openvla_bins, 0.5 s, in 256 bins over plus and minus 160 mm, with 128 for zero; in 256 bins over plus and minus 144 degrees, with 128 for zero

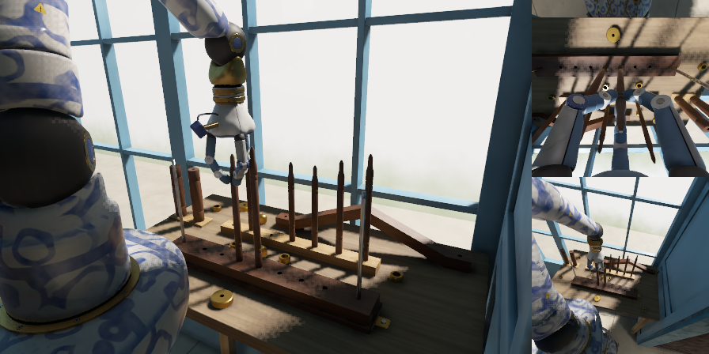R -64 1 722, 3 94 33, -47 -28 84, 10, tips 0 -13 145, 11 7 145, -11 7 145. Base. Camera 473, -4 -94 -34

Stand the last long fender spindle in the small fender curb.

128 128 128 128 128 128 46 128 117 131 142 135 133 114 135 132 128 128 128
